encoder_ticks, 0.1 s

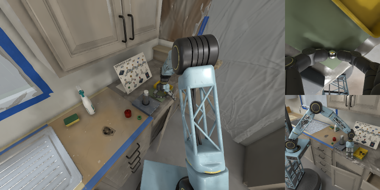R joints -21 37 -11 97 9 46 91, 737 157 930, 0 0 -100, 9 -100 0, 17, tips 0 -21 158, 30 121 161, 0 19 160, -30 124 157. Torso joints 485. Base. Head 10 44. Camera 20 217 1640, 71 12 -70, 17 -99 0
1813,2475,1928,3153,2149,2574,3079,17,0,-21,158,30,121,161,0,19,160,-30,124,157,485,0,0,2048,2157,2550

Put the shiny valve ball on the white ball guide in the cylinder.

1813,2477,1927,3153,2149,2573,3079,15,0,-24,157,30,125,157,0,14,160,-30,125,157,485,0,0,2048,2157,2550
